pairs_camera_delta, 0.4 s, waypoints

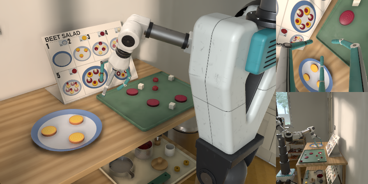R -126 -19 1245, -34 62 71, 62 71 -32, 78, tips 0 -45 199, 40 23 199, -39 23 200. Base. Camera 686, 2 -87 -49

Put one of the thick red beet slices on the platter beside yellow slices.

position x=+102 y=-23 z=+101 rotation rx=-0.2 ry=+9.7 rz=+5.4 grip=+1 thumb thumb_x=+0 thumb_y=+0 thumb_z=+0 index index_x=+0 index_y=+0 index_z=+0 middle middle_x=+0 middle_y=+0 middle_z=+0 | base forward=+0 left=+0 turn_left=+0.0
